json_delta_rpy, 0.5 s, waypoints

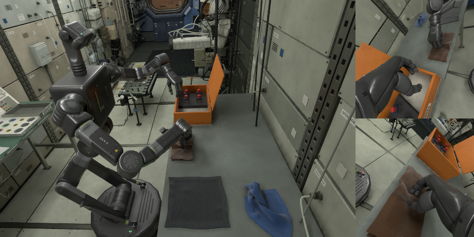R 458 -9 20, 0 0 -100, 0 100 0, 21, tips 15 26 125, 24 63 126, 6 62 125, -10 41 66, -21 39 59. L 412 252 211, 0 0 -100, -75 66 0, 36, tips 15 -22 124, 24 -72 125, 6 -72 125, -10 -40 66, -21 -39 60. Base. Camera 531 -920 797, -8 83 -55, 100 5 -7

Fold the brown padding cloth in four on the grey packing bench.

{"right": {"position": {"x": -0.1, "y": -0.5, "z": -2.3}, "rotation": {"roll": -0.1, "pitch": 0.1, "yaw": 0.0}, "grip": 0.00, "thumb": {"thumb_x": -0.1, "thumb_y": 11.2, "thumb_z": -0.6}, "index": {"index_x": 0.2, "index_y": -11.6, "index_z": -0.6}, "middle": {"middle_x": 0.1, "middle_y": -9.4, "middle_z": -0.5}, "ring": {"ring_x": -0.1, "ring_y": 0.2, "ring_z": 0.4}, "little": {"little_x": 0.2, "little_y": 0.0, "little_z": 0.0}}, "left": {"position": {"x": 0.1, "y": 0.0, "z": 0.0}, "thumb": {"thumb_x": -0.1, "thumb_y": 0.1, "thumb_z": 0.0}, "index": {"index_x": 0.0, "index_y": 0.5, "index_z": 0.1}, "middle": {"middle_x": 0.0, "middle_y": 0.1, "middle_z": -0.4}, "ring": {"ring_x": -0.2, "ring_y": -0.2, "ring_z": -0.4}, "little": {"little_x": 0.3, "little_y": -0.4, "little_z": -0.3}}, "base": {"forward": -0.1, "left": 0.1, "turn_left": 0.0}}
